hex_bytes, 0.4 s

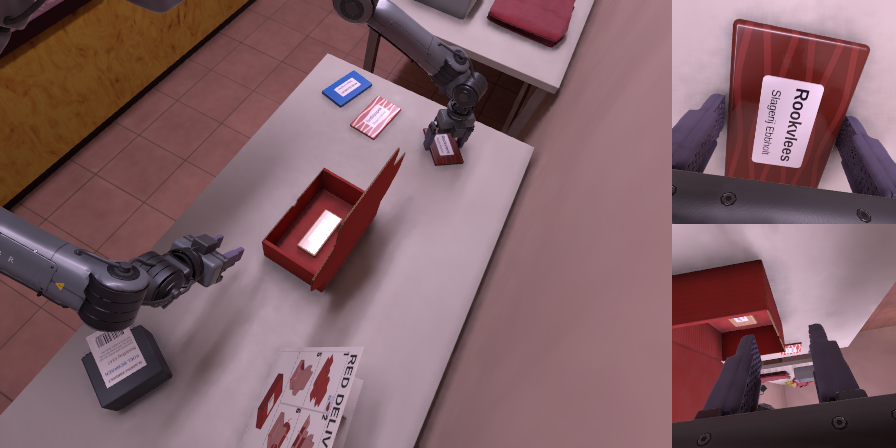R -156 773 361, 36 71 61, -86 0 51, 42. L 402 918 799, 0 100 1, 99 0 15, 94. Base. Camera 1732, 8 87 48, 100 -9 0

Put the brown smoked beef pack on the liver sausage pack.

8008008008008008008E67FD8007FF800800800137800800800
